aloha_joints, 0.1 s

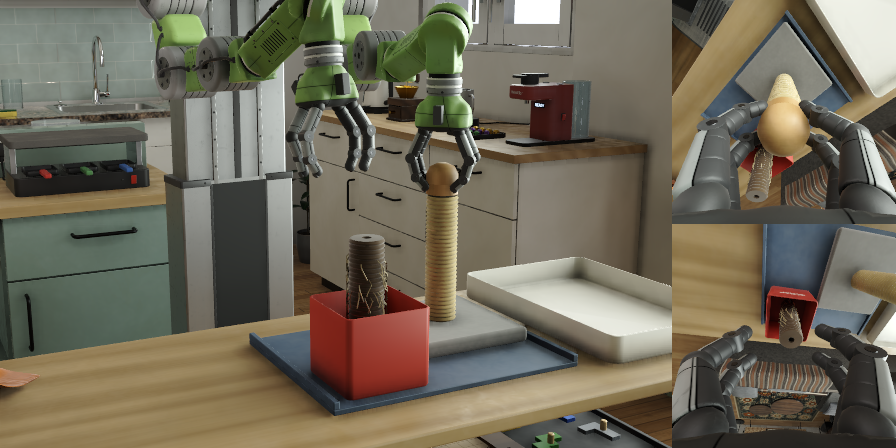R joints -4 21 65 32 126 140 36, 638 -155 336, 15 2 -99, -8 100 0, 69, tips 19 -43 147, 18 43 146, -18 42 146, -18 -43 147. L joints -13 17 72 17 130 134 3, 591 85 280, 0 0 -100, 76 66 0, 32, tips 20 23 146, 18 -25 146, -18 -25 146, -18 25 146. Torso joints 826. Base. Camera 1865 -860 556, -85 49 -22, 50 87 -1
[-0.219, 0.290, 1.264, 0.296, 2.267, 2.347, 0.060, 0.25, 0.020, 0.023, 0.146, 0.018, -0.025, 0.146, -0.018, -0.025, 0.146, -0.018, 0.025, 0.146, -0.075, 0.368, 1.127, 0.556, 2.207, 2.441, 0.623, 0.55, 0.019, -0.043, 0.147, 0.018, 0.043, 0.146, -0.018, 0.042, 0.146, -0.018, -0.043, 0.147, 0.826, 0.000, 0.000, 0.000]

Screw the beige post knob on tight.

[-0.220, 0.297, 1.288, 0.261, 2.272, 2.339, -0.421, 0.13, 0.018, -0.007, 0.131, 0.018, 0.018, 0.123, -0.018, 0.017, 0.123, -0.018, -0.018, 0.123, -0.074, 0.370, 1.134, 0.550, 2.202, 2.448, 0.618, 0.55, 0.019, -0.043, 0.147, 0.018, 0.043, 0.146, -0.018, 0.043, 0.146, -0.018, -0.043, 0.147, 0.823, 0.000, 0.000, 0.000]
